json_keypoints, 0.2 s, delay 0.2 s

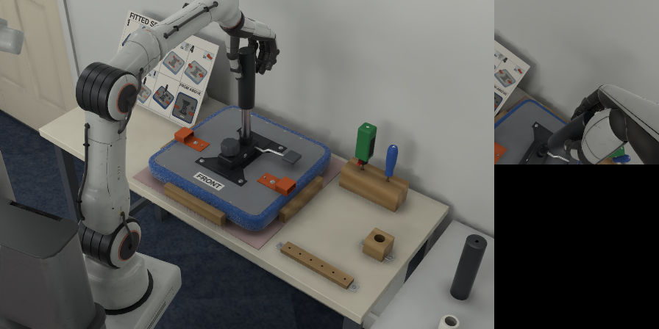R 676 -71 362, 1 -1 -100, 97 -25 1, 38, tips 22 37 177, 30 97 178, 6 96 178, -18 90 173, -39 92 155. Base. Camera -748 -687 1298, 71 30 -64, 40 -92 0
{"arm": {"points": [674.7, -70.4, 481.9, 647.8, -64.2, 361.6, 704.3, -78.6, 362.3], "thumb": [21.7, 36.5, 176.6], "index": [30.0, 96.6, 178.4], "middle": [5.6, 95.7, 178.3], "ring": [-17.6, 89.7, 172.9], "little": [-39.2, 91.9, 154.9]}, "base": [0.0, 0.0, 0.000]}

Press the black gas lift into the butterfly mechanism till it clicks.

{"arm": {"points": [674.3, -69.9, 463.2, 654.7, -65.6, 342.9, 696.9, -76.4, 343.5], "thumb": [24.6, 70.2, 165.7], "index": [28.8, 74.9, 171.7], "middle": [6.2, 83.9, 173.4], "ring": [-17.6, 89.6, 173.0], "little": [-39.2, 91.5, 154.9]}, "base": [-0.1, 0.0, 0.000]}
